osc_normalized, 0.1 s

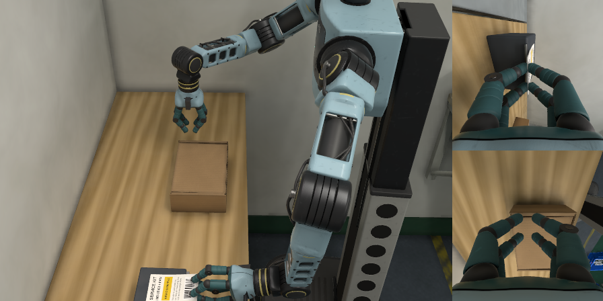R 468 -96 134, 0 0 -100, -99 -10 0, 12, tips 19 -14 131, 19 14 131, -19 14 131, -19 -15 131. L 359 451 82, 98 7 -21, 21 1 98, 0, tips 19 6 130, 19 -5 130, -19 -4 131, -19 7 131. Base. Camera 207 1138 1045, 10 -77 -63, -99 -12 0

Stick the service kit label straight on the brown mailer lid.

[0.000, 0.000, 0.000, 0.000, 0.000, 0.000, 0.77, 0.000, 0.000, 0.000, 0.000, 0.000, 0.000, 0.000, 0.000, 0.000, 0.000, 0.000, 0.000, -0.016, -0.004, 0.066, 0.000, 0.000, 0.000, 1.00, 0.000, 0.000, 0.000, 0.000, 0.000, 0.000, 0.000, 0.000, 0.000, 0.000, 0.000, 0.000, 0.000, 0.000, 0.000]
